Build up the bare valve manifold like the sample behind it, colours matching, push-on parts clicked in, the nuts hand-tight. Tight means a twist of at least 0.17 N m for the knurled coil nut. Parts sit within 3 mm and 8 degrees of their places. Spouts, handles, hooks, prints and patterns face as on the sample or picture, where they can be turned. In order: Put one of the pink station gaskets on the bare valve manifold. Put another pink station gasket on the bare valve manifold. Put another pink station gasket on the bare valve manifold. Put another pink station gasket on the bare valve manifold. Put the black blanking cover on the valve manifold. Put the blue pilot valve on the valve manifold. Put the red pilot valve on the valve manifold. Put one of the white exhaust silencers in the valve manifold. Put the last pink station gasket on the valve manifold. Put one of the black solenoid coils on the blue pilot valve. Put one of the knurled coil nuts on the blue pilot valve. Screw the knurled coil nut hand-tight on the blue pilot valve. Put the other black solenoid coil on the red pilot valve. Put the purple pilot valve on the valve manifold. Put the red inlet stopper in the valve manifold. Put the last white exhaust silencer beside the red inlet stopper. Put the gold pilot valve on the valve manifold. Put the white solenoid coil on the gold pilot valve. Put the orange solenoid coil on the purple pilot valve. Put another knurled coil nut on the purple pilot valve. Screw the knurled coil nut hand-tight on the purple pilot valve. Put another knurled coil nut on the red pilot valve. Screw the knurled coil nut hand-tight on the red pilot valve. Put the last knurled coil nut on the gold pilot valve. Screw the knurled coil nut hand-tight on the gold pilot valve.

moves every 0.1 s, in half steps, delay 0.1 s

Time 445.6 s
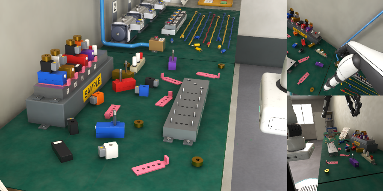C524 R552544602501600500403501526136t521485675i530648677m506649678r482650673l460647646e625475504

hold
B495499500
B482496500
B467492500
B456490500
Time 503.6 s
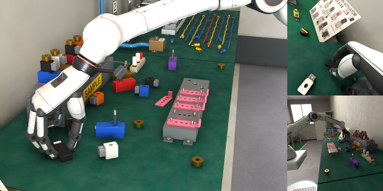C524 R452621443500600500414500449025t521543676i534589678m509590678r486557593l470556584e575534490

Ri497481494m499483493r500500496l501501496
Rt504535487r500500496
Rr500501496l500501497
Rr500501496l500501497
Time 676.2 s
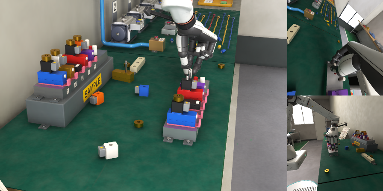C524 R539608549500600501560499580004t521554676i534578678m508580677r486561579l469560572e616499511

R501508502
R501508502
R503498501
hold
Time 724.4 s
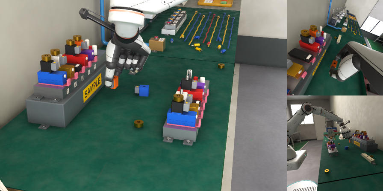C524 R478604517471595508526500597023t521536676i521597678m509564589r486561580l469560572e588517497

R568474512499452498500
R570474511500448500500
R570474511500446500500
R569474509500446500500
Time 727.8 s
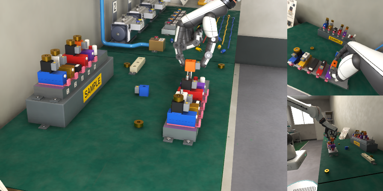C524 R538592522496596473403503523023t521536676i521597677m509564589r486561580l469560572e664495502

R502528499
R502528499
R503526501
R503520501
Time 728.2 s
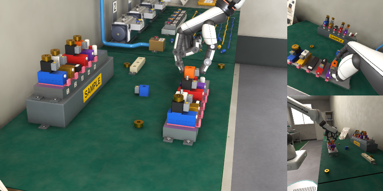C524 R538598522496596472403503523023t521536676i521597677m509564589r486561580l469560572e662494503

R503516501
R503514501
R502508499
hold
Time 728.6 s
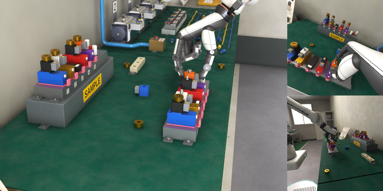C524 R538602522496596472403503523023t521536676i521597677m509564589r486561580l469560572e660494504

hold
R501502502t500518496i503482496
Rt500508499i501492499
Rt500499500i500501500
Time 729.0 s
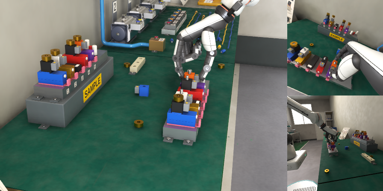C524 R538603522496596472403503523023t521536676i521597677m509564589r486561580l469560572e659494504

hold
R502500499t501499500i500502500
R502498499t500498500i500502500
R500486500t500497500i500503500
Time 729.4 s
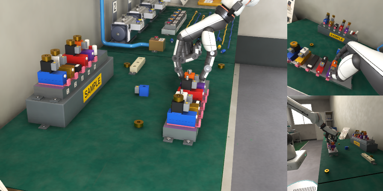C524 R538603522496596472403503523027t521533676i521599678m509564589r486561580l469560572e660494504

R500474500i500503500
R501470502t500498500m500499503r500499502l500499502
R501474502m500499508r500500505l500500504
R501484502i500501500m500497510r500498505l500498505
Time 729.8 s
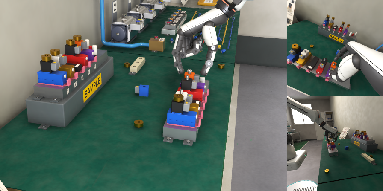C524 R538598522496596473403503523031t521531676i521602678m509564589r486561580l469560573e662494503

Rt500499500m499498510r500495506l501497508
Rm499500508r500496506l501498505
Rt501499500m499501506r500498505l501500504
R500498500r500500503l501500502
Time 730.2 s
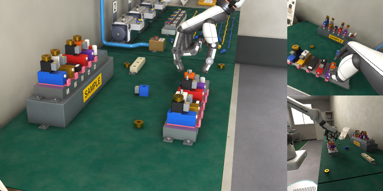C524 R538597522496596473403503523031t521530676i521604678m509561603r486556589l469557581e663494503

Rr500500503
R503494505r500501504l501498503
R510488515503500501500t500510499i501490499m500500499r500501501l501499501
R518488536t500501500i500498500m500500501r500501502l500499501
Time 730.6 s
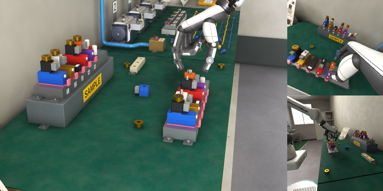C524 R539596523496596473403503523032t521530676i521604678m508561605r486556593l470556584e663494503

R529496558504500500500t500506499i501494499m500501500r500501500
R538506576506500499500t500497501i500502501m500501502r500500501
R543512588510500496500
R545516592510500496500i499501501m500500501
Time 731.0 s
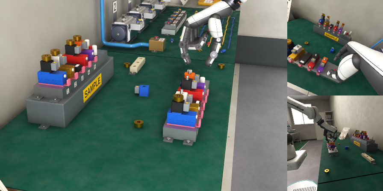C524 R545595536496597476403502523026t521534676i522600678m509562605r486557594l469555584e663495500

R546520594511500498500
R546522594512500497500
R546520594512500497500
R545520592512500497500
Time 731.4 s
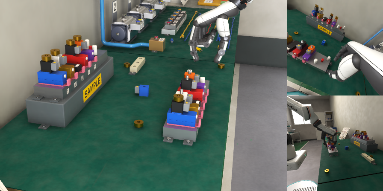C524 R555600556497599484403501523028t521532677i522601678m509562605r486557594l469555584e658494499

R547522591511500495500
R545520592511500495500
R545518592512500497500
R545520592512500497500
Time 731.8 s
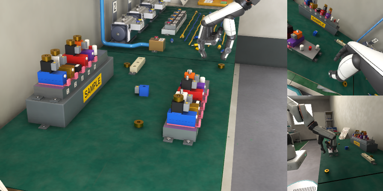C524 R565604577498600491403500523028t521532677i522601678m509562605r486557594l469555584e652493504

R545522592512500497500
R544526586510502496500
R538530576508502497500
R527532554508500497500
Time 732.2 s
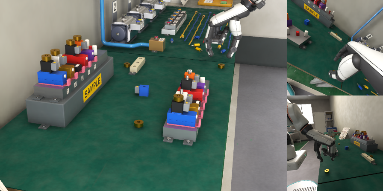C524 R574609596499600497403500524028t521532677i522601678m509562605r486557594l469555584e646493513

R516530530
R506520513
R502508503
hold
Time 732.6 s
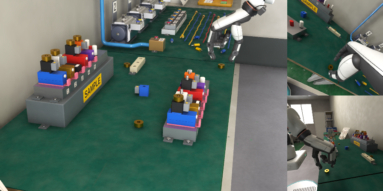C524 R577614602500600499403500523028t521532677i522601678m509562605r486557594l469555584e643494520

hold
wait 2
R499500498
R498502497
hold
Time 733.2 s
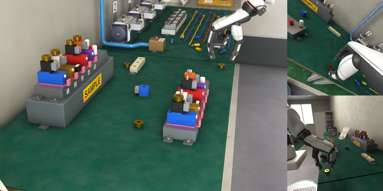C524 R577614602500600500403500523028t521532677i522601678m509562605r486557594l469555584e643494520

hold
R500498500
hold
R500500500t500504500i500496500
R500510500t501508498i501491498m500500499r500500499
R502520499t500503500i500497500m500500501r499500500
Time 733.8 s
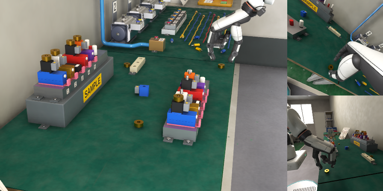C524 R577615602500600500403500523025t522534677i522599679m509562605r486557594l469555584e643494520

R502524499m500500501
R502522499m500500501
R500518500
R500512500
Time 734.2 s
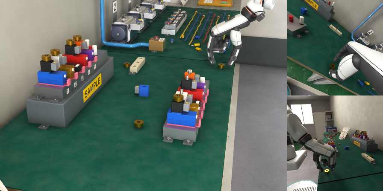C524 R577620602500600500403500523023t522536677i522598679m509561606r485557594l469555584e642494523

R499506498
hold
R502500499
hold
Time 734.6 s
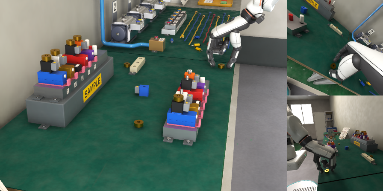C524 R576621602500600500403500523023t522535677i522598679m509561606r485557594l469555584e642495524

Rt500504500i500495500
Rt500506500i500493500
Rt500506500
Rt500505500i500492499
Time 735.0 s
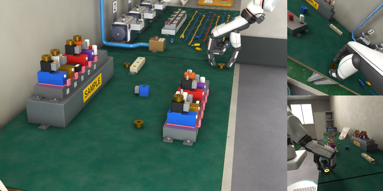C524 R577621602500600500403500523019t522539677i522595679m509561606r485557594l469555584e642494524

Rt499504500i500492499
Rt499504500i500493500
Rt500501500i500499500
Rt501505498i501496498m500500499r500501499
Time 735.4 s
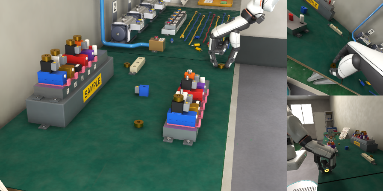C524 R577621602500600500403500523010t521543677i522588679m509561606r485557594l469555584e642494524

Rt501510497i501491497m500500496r501500496l501501497
Rt502513496i502488496m500499495l502501496
Rm500500495r500500496
Rt502512497m500500495r500500496l501501496
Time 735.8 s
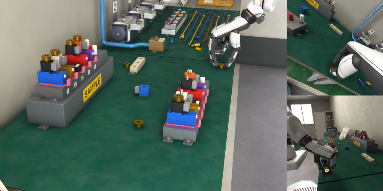C524 R577621602500600500403500523008t521545676i522586678m509561602r486557590l470556581e642495524

Ri501489497m500500495r500500496
Rm500500496r500501496l500501497
Rm500500496r500501496l500501497
R500496500m500500496r499501496l500501497
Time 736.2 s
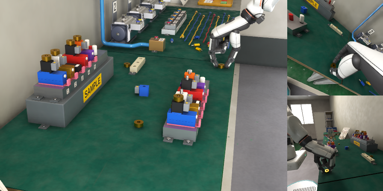C524 R577621602500600500403500523008t521544676i522586678m509562596r486557586l470557577e642495524

R499486498
R498472497m500500496r499501497l500501497
R492456484
R484446467m500501497r500502498l500501498
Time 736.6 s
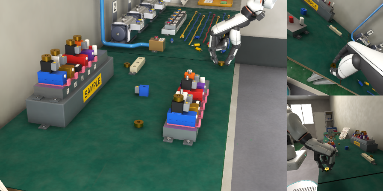C524 R576617602500600500403500523008t521545676i522586678m509562592r486558582l469559574e642494522

R473446446
R462452427m500502498r500502499
R457462416
R457470412
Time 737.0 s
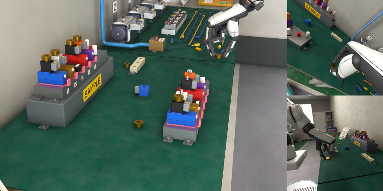C524 R570606589500600501403500524009t521545676i522586678m509564589r486560580l469559572e648493509

R456474410
R454474411
R455474413
R455476413
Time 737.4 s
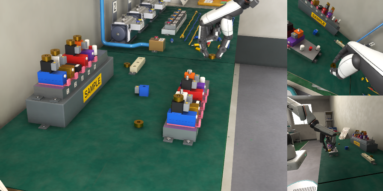C524 R560601569501600501403500524009t521545676i522586678m509564589r486560580l469559572e657494499

R455476413
R454476411
R454474411
R453474409
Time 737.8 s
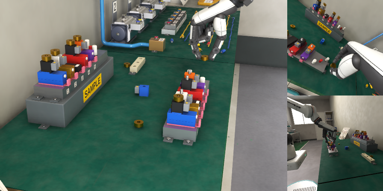C524 R550596550501600501403500524009t521545676i522586678m509564589r486560580l469559572e666495497

R454476411
R455476413
R459482419
R465490432
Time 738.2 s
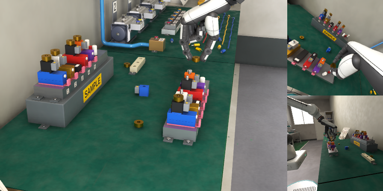C524 R541591531500600502403500524009t521545676i522586678m509564589r486560580l469559572e669496502

R475500452
R485506472
R495506489t503512497r499501499
hold
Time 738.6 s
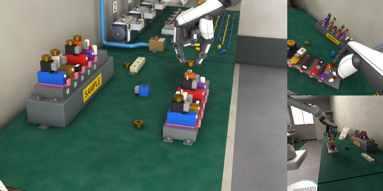C524 R536591522500600501403500524009t521545676i522586678m509564589r486560580l469559572e667495506

R501500502
hold
hold
hold
hold
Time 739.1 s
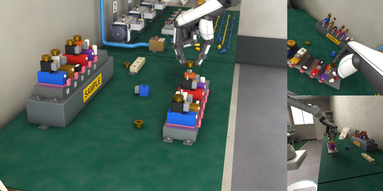C524 R536591522500600501403500524010t522544676i522586678m509564589r485561579l469559572e667495506

R502498503
hold
hold
hold
R503508498
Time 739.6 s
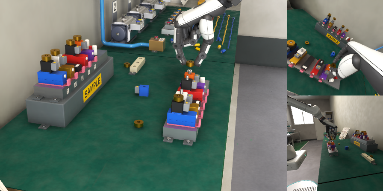C524 R536591522500600501403500524010t522544676i522586678m509564589r485561579l469559572e667495506

R505516497501500502500
R503518498
R500514500
R501512502
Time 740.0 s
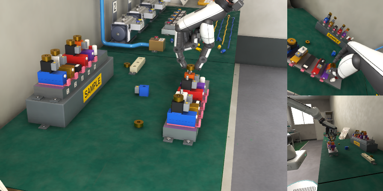C524 R536594522499600501403499524010t522544676i522586678m509564589r485561579l469559572e667495506

R501514502
R501514502500500500500
hold
hold
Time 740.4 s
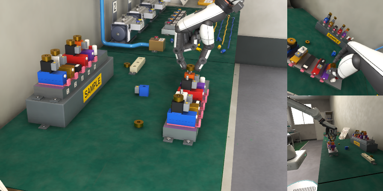C524 R536595522498600501403498524010t522544676i522585677m509564589r485561579l469559572e666495506

R501504502
R501494502
R501486502
R501482502
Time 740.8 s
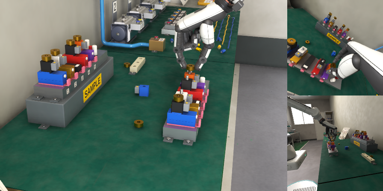C524 R536594522499600501403499524010t522544676i522586678m509564589r485561579l469559572e667495506

R501486502
hold
R500498500
hold
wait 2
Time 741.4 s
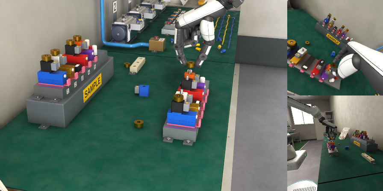C524 R536592522499600501403499524010t522544676i522586678m509564589r485561579l469559572e668495506

R501508502496500500500
R500514504494500501500
R500516504
R501512502
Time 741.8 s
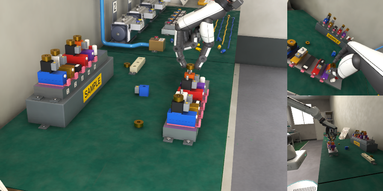C524 R536594522499600498403499524010t522544676i522586678m509564589r485561579l469559572e667495506

R500512500
R503512501
hold
hold
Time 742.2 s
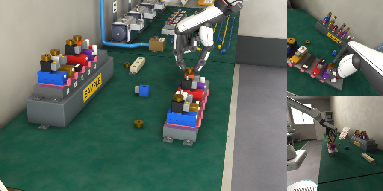C524 R536596522498600498403499524009t522545676i522587678m509564589r485561579l469559572e666495506

Rt501512497m500500501r500500501l500500501
Rt500500499i500500499m500500502r500499502l500499502
Rt500495500i500505500m500499504r500499503l501499503
R500500500t496495500i505504500m500499504r500499503l501499503
Rt489499500i511500500m500500504r500500503
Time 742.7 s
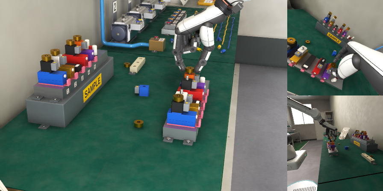C524 R536596522498600498403499524013t522543676i522590678m509563591r485560582l469558575e666495506

Rt483505500i515495500m500500503l501500502
Rt484508500i514492500r500500502l501500502
Rt493509500i507491500m500500502
Rt503511499i499489498r500499502
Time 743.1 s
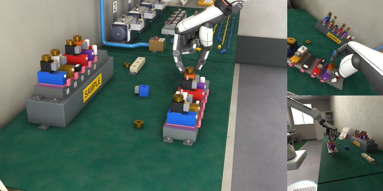C524 R536596522498600498403499524006t504547676i539585678m509563595r486560585l469558577e665495506

Rt510513499i494487497l500500501
Rt512509499i494490497m500500501
Rr500500501
Rt512508499i495492497m500500501l501500501
